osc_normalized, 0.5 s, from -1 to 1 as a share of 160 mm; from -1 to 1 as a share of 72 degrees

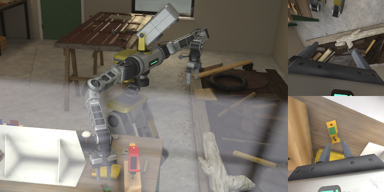R 256 -700 46, 0 0 -100, -58 -81 0, 36. L 300 160 263, 0 0 -100, 0 100 0, 110. Base. Camera 1065 -1786 1027, -45 80 -39, 86 50 3

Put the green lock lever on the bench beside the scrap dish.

[0.004, 0.001, -0.181, 0.000, 0.000, 0.000, 0.35, 0.000, 0.000, 0.000, 0.000, 0.000, 0.000, -1.00, 0.000, 0.000, 0.000]
